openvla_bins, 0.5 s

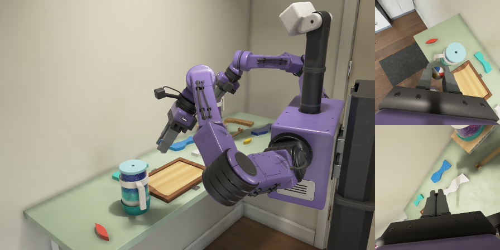R 109 -105 1492, -54 73 42, 83 39 39, 7. L -70 56 1000, -51 82 25, -13 -36 92, 27. Base. Camera 659, -3 -93 -36

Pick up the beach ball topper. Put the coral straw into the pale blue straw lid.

82 119 60 161 62 138 0 133 128 119 128 126 127 48 128 128 128
